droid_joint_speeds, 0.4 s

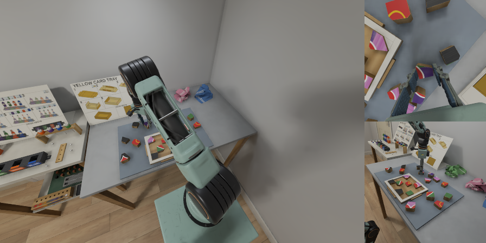R joints -16 54 -8 78 8 48 49, 613 110 38, 0 -1 -100, 69 73 0, 46. Torso joints 370. Base. Camera -9 103 703, 60 -27 -75, -41 -91 0

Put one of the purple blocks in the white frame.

[0.00, -0.29, 0.08, 0.39, -0.10, -0.12, -0.29, 0.74, 0.000, 0.000, 0.000, 0.000]
